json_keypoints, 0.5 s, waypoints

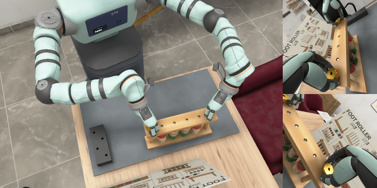R 629 -44 167, -1 0 -100, 100 7 0, 23, tips 10 22 104, 18 57 105, 3 57 104. L 678 184 166, 0 0 -100, -45 89 1, 22, tips 13 -23 104, 17 -60 105, 3 -57 105. Camera 990 -202 1077, -47 18 -86, 43 90 -5
{"right": {"points": [629.9, -44.2, 286.8, 608.0, -45.6, 166.9, 650.4, -42.5, 166.7], "thumb": [10.5, 21.7, 104.2], "index": [18.4, 56.5, 104.9], "middle": [3.0, 57.1, 104.5]}, "left": {"points": [678.5, 183.2, 286.4, 668.4, 202.6, 166.5, 687.5, 164.7, 166.2], "thumb": [12.9, -23.3, 104.4], "index": [17.1, -59.6, 105.0], "middle": [3.3, -56.9, 104.8]}}

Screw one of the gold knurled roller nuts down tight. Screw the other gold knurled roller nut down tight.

{"right": {"points": [629.4, -44.8, 288.2, 605.3, -38.8, 168.1, 654.3, -50.9, 168.3], "thumb": [10.0, 18.2, 104.4], "index": [18.5, 61.1, 105.1], "middle": [3.0, 60.4, 104.7]}, "left": {"points": [677.8, 181.7, 286.9, 674.1, 206.2, 166.9, 681.1, 156.9, 167.0], "thumb": [11.9, -19.8, 104.1], "index": [17.1, -63.4, 105.1], "middle": [2.7, -60.8, 104.9]}}
